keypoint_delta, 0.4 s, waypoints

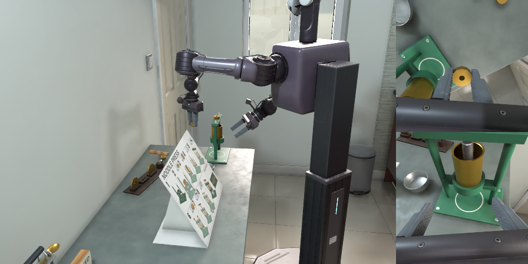R 168 670 1754, -82 57 -9, -10 0 99, 93. L -44 626 1770, 0 100 1, -70 -1 72, 27. Base. Camera 809, -1 36 93, 100 3 0

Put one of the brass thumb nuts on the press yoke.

R500500500 L530440460513500470487500530 B500500500
